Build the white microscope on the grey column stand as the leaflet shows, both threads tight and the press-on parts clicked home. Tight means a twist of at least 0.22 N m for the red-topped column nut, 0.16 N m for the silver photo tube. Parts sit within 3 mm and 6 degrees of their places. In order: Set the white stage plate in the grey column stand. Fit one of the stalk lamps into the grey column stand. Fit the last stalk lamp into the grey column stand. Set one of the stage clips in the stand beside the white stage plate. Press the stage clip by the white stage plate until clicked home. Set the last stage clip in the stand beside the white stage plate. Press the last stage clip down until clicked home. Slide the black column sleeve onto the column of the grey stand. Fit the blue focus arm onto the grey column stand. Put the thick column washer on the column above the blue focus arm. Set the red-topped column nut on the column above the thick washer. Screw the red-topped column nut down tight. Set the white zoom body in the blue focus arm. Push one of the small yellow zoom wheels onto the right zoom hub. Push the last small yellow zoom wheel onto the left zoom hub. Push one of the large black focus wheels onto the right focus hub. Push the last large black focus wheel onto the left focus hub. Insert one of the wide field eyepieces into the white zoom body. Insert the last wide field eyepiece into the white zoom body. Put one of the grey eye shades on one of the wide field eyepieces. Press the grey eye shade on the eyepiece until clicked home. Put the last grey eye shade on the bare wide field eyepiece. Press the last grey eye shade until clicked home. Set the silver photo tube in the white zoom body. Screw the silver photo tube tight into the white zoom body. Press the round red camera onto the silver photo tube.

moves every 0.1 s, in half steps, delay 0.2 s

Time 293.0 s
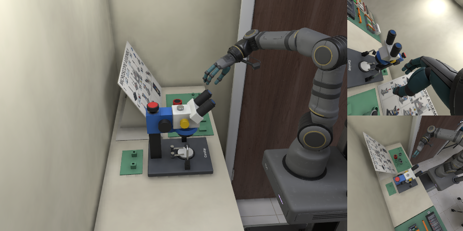C535 R536638506457590496425461447047t512509605i520569605m506569605e611589458

R463594629488552467500
R462598625490554468500
R460602623492554468500
R462606617494556468500
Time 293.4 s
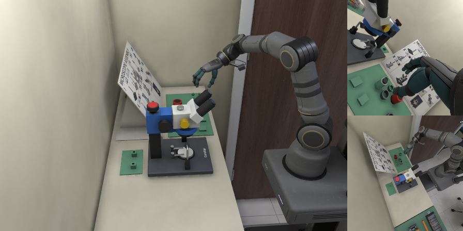C535 R530655529475597497406475477048t512509605i520569605m506569605e593597469

R463612607498556469500
R469610590501552472500
R477598557502538478500
R487576528503524486500
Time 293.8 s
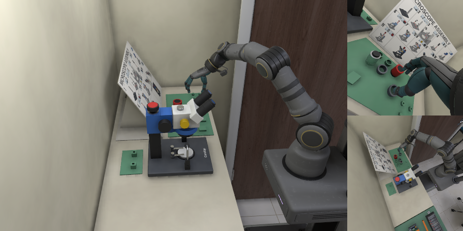C535 R525674548494600498401495510048t512509605i520569605m506569605e580609478

R495546507
R498520502
hold
hold
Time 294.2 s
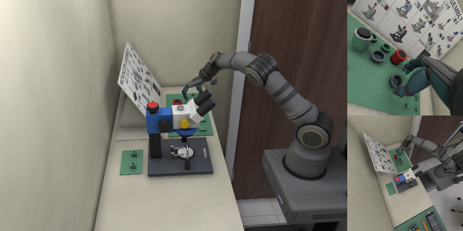C535 R524685552500600499402500520048t512509605i520569605m506569605e576614480

R498510498
R498522498
R498532498
R500530500
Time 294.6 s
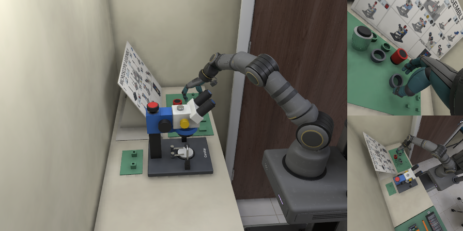C535 R523687552500600500402500520048t512509605i520569605m506569605e575614480

R500520500
R500510500
hold
Rt501503500i500497500m500497500
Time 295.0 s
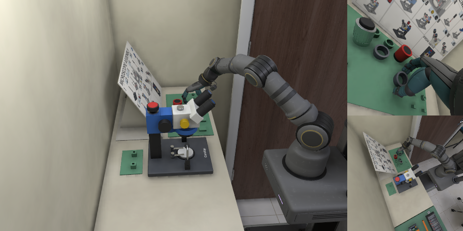C535 R523690552500600500402500520048t512509605i520569605m506569605e575616481

Rt501509500i500492500m500491500
Rt500512500i500488500m500488500
Rt500502500i500497500m500497500
Rt500505499i499498499m500498499
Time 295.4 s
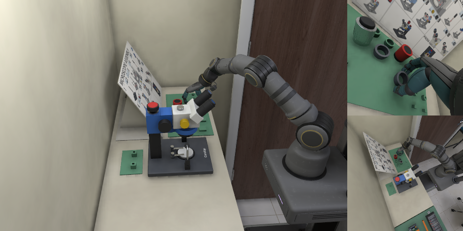C535 R523690552500600500402500520033t513516605i520561606m506562606e575616481

Rt501512497i499497499m499496498
Rt501517496i499493499m499493498
Rt501515497i499493499
Rt501515497i499491499m500491498
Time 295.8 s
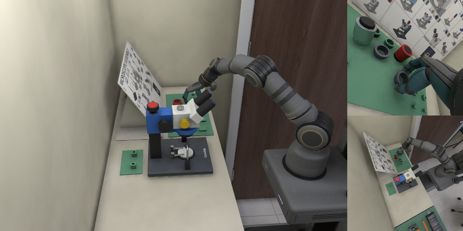C535 R523690552500600500402500520031t513518604i520562605m505562605e575616481

Ri499491498
hold
hold
R501468494501492504500
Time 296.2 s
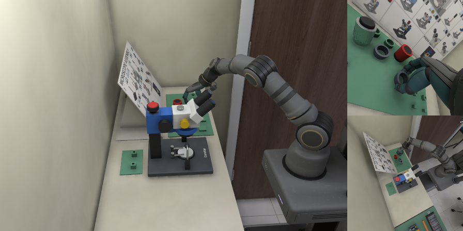C535 R523690552500600500402500520031t513517604i520560605m505561605e575616481

R505434483500480510500
R514398456501460516500e536450480
R524382427502446523500e549438469
R531376402503438525500
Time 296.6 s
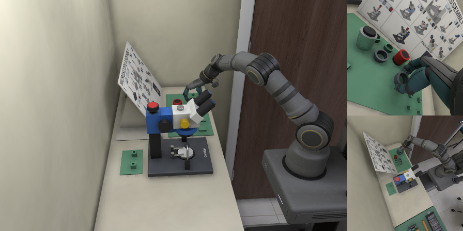C535 R525679547494600500400494505031t513517604i520560605m505561605e578611480

R533378388507436528500
R535386378509436528500
R536392375511436527500
R535398370513436527500
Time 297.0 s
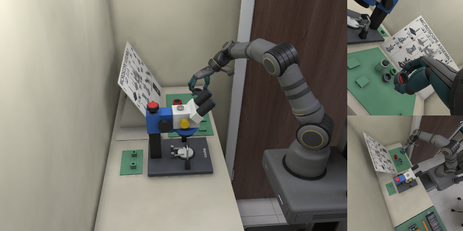C535 R529660531479598500406480472031t513517604i520560605m505561605e590599471

R536402366515436527500
R536406362519436528500
R535410360521436528500
R533414358525436529500
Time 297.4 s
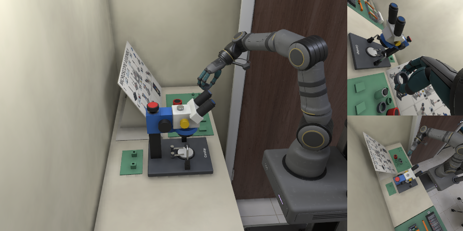C535 R535642508462593499428470437031t513517604i520560605m505561605e606590460

R530420355529436530500
R528426351535434531500
R524436350540432534500t500516496
R514458360544434535500
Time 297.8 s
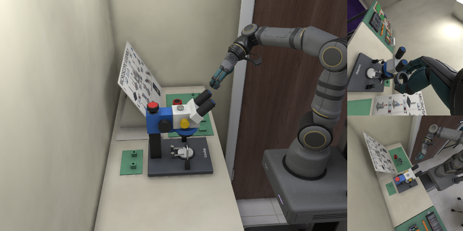C535 R541627482447584497463474411031t513517604i520560605m505561605e625589450

R500484380545438533500
R481512419534454525500
R469530458521470516500
R472528485
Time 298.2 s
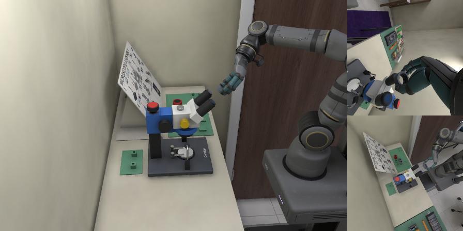C535 R541622460432573496502496400031t512517604i520560605m505561605e636591447

hold
hold
R498500502500500500500
R498500502
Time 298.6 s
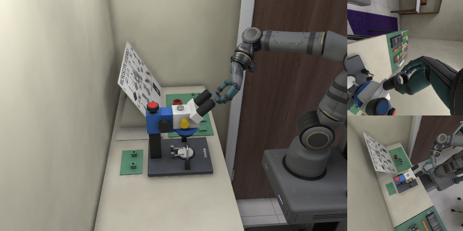C535 R538626458430571494508500400031t512517604i520560605m505561605e634591448

hold
R496502499500500502500
R496504499
R494506499
R494506501502500502500
R492506500
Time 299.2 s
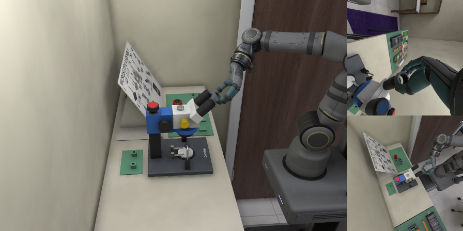C535 R538626458429570494508500400031t512517604i520560605m505561605e634591448

R492506500500500502500
R490508500
R490508500
R490508500
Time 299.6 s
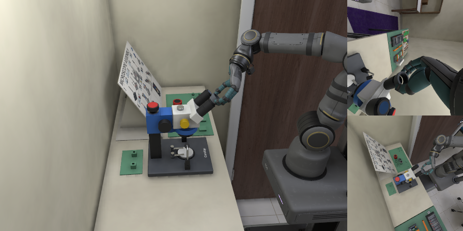C535 R536628458428569494508500400031t512517604i520560605m505561605e633591449

R492508500
Rt502516496
hold
R498500502
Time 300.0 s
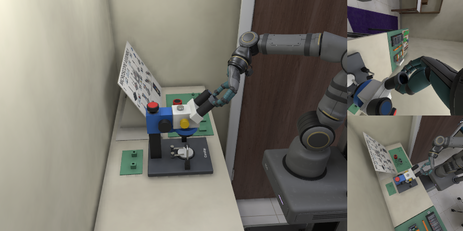C535 R536629458428569494508500400031t512517604i520560605m505561605e633590449

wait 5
Rt501508499i500496500m500496499
R500500502t499500500i500499500m500499500
Rt500499500i500501500m500501500
Rt500499500i500502500m500502500
